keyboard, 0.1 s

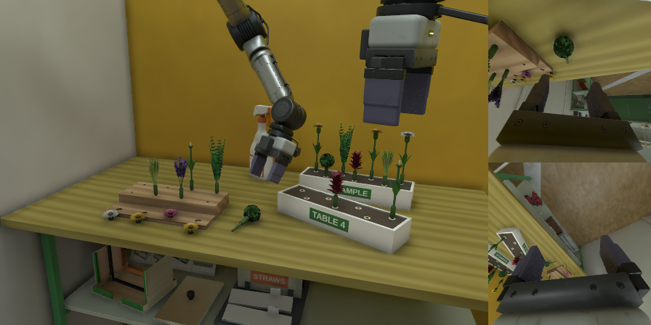R 187 67 464, 0 100 0, -63 0 -78, 94. L 57 316 961, -37 89 -27, 61 1 -79, 64. Base. Camera 454, 0 28 96, 100 -1 0

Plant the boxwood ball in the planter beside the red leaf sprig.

L> a8 f12 w1 k2 q3 j2
